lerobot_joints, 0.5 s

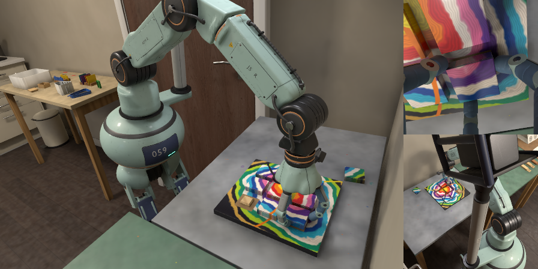R joints -7 49 76 -1 47 34, 585 77 39, 0 0 -100, 90 -44 0, 56, tips 0 -36 146, 31 18 147, -32 18 146. Torso joints 279. Base. Camera 856 -335 525, -74 48 -48, 59 80 -11
{"j1.pos": -7.1, "j2.pos": 49.2, "j3.pos": 75.9, "j4.pos": -1.1, "j5.pos": 47.0, "j6.pos": 34.2, "grip.pos": 40, "thumb_x.pos": 0.0, "thumb_y.pos": -35.9, "thumb_z.pos": 146.4, "index_x.pos": 30.9, "index_y.pos": 18.2, "index_z.pos": 146.8, "middle_x.pos": -31.7, "middle_y.pos": 18.3, "middle_z.pos": 146.0, "t1.pos": 278.8, "forward.pos": 0.0, "left.pos": 0.0, "turn_left.pos": 0.0}

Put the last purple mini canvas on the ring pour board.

{"j1.pos": -7.1, "j2.pos": 49.5, "j3.pos": 75.9, "j4.pos": -1.1, "j5.pos": 46.7, "j6.pos": 34.2, "grip.pos": 46, "thumb_x.pos": 0.0, "thumb_y.pos": -40.7, "thumb_z.pos": 146.5, "index_x.pos": 35.3, "index_y.pos": 20.5, "index_z.pos": 146.9, "middle_x.pos": -36.0, "middle_y.pos": 20.5, "middle_z.pos": 146.1, "t1.pos": 278.8, "forward.pos": -0.1, "left.pos": -0.2, "turn_left.pos": 0.0}
